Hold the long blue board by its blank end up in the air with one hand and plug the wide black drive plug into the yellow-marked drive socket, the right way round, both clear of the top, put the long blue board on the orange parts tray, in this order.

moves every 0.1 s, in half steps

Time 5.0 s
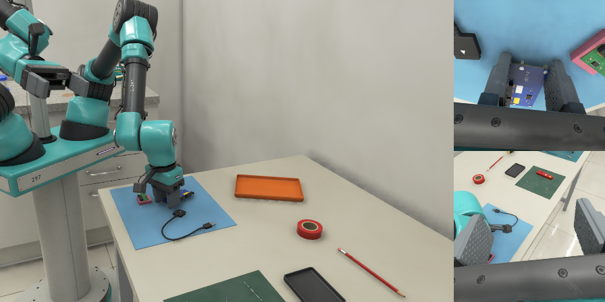C522 R414549454583525449452484414094 L464631478507599508421501561039

L500500500500500500460
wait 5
L500498500
L500496500
L500488500500502500500
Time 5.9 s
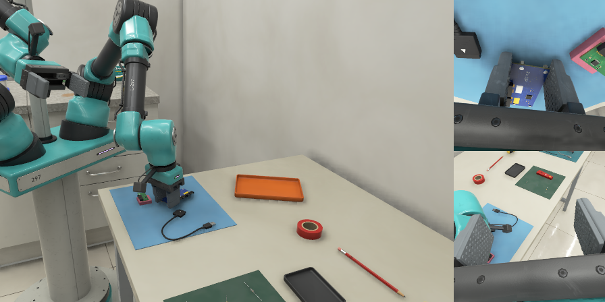C522 R414549454583525449452484414094 L464630478507599508421501561039

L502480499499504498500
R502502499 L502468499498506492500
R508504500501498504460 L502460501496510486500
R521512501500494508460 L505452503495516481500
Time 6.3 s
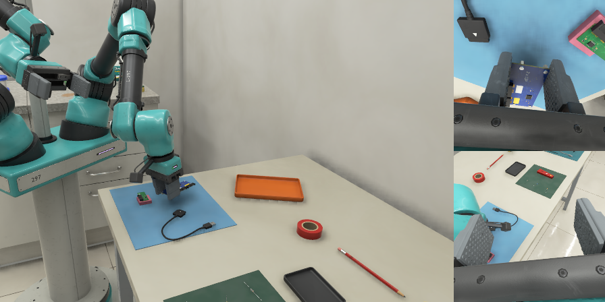C522 R415550454583527450453483413090 L465623479515599506425507566039

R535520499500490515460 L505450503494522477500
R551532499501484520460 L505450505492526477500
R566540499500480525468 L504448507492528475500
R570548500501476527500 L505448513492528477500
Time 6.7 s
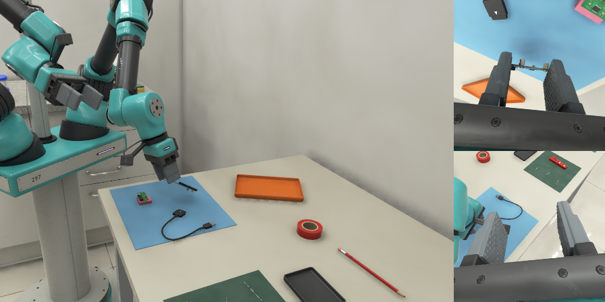C522 R427558454583540461468477408054 L465611480533594496442524578039

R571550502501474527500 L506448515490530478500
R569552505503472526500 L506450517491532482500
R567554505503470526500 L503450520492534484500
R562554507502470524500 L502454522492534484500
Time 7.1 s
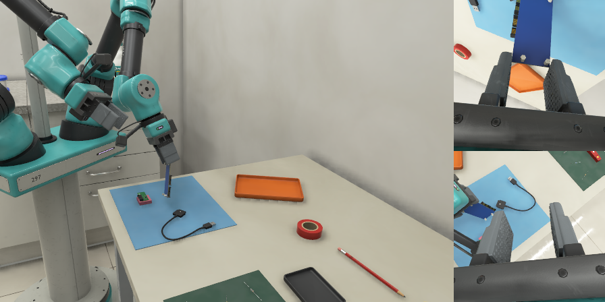C522 R442569455580556479493474404044 L466600484543588481466535587034

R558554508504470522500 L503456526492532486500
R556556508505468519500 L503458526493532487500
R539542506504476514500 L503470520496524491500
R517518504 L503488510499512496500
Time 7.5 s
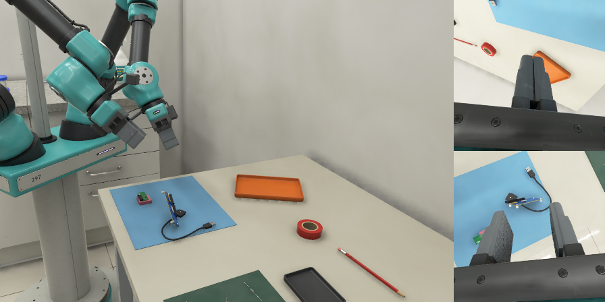C522 R452579457575566495514477404044 L467593489546583469488540591000

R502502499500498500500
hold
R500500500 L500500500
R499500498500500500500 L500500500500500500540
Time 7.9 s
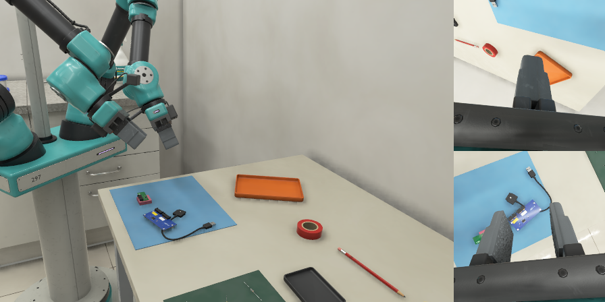C522 R452579457575566495515477404044 L466593489546583469488540591000

R497506490501496504500 L500500500500500500540
R493512481502490506500 L501502496501502498540
R488518468501484510500 L503504487507504496540
R478522456503478512500 L503508479513506493500
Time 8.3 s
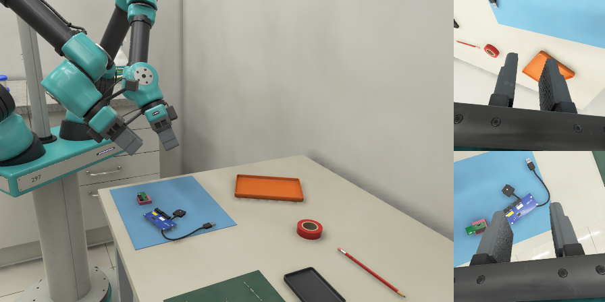C522 R450582452571570502525478406044 L467594487547583471491537592032

R467526446506472515500 L504514466518508491500
R459526436506468515500 L505520457524512490500
R452524436505466513500 L506524451529514492500
R444522436507466511500 L505524447532518496500
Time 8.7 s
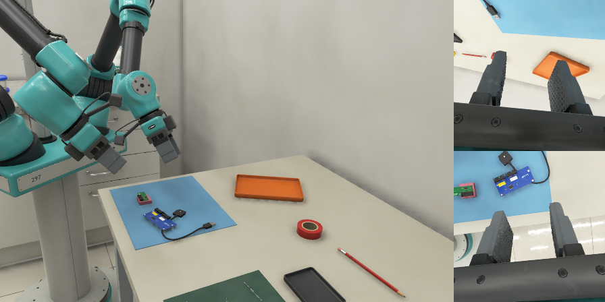C522 R441587438561576521548486414044 L468598478549585482501520598049

R441518441510466508500 L504526445533520500500
R445512448509470504500 L505526447532520504500
R457506462507478502500 L503528450529522509500
R469504475504486501500 L502528454528524513500
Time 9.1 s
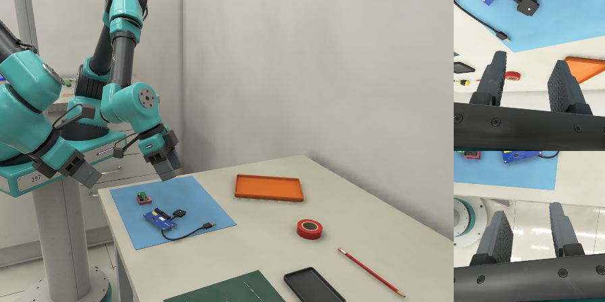C522 R430590428553576537565492424044 L470604467542590495517498598049

R484502488502492501500 L501528454525526516500
L499528455522528519500
R500500500 L500528461518528520500
L500530461514528521500
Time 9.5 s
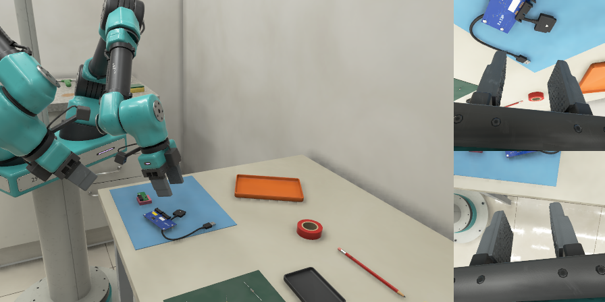C522 R429590427552576539566493426044 L470610457528596501538488592049

L501530465510530522500
L500530469508530523500
L499532471506530523500
L498532476504530522500
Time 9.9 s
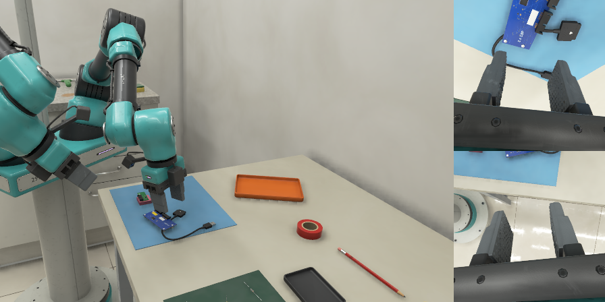C522 R429590427552576539566493426044 L470617451512599502559492580049

L497530482501528520500
L497526490498522517500
L498520494499516513500
L499512498500510506500
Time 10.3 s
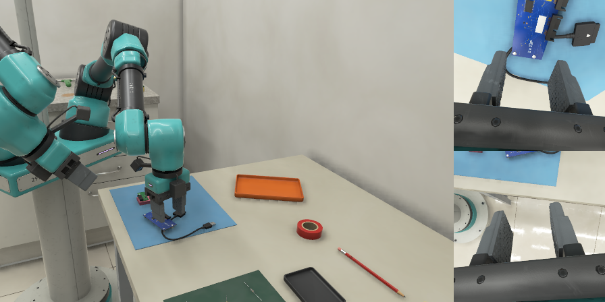C522 R429590427552576539566493425044 L469622448500600501571499570049

L500504500499504502500
hold
L500500500
hold
L500502500
L500508500
